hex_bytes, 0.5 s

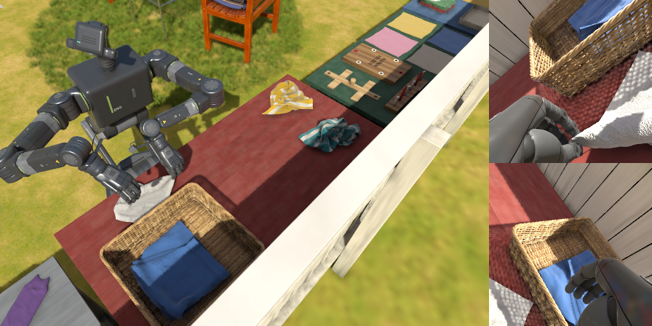R -384 949 609, 0 100 0, 96 0 -28, 47, tips 15 16 124, 21 78 126, 4 78 125, -13 78 122, -27 80 109. L -282 1112 802, 0 100 0, -74 0 67, 0, tips 17 -42 125, 24 -59 125, 2 -52 127, -13 -47 122, -27 -50 109. Base. Camera 1951, 1 79 61, 100 -2 0

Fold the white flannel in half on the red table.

8008008008008008008298008008008008008008008008008008008008008008004976A87E480180289DFFF800800800800800800800800800800800800800800800800800800
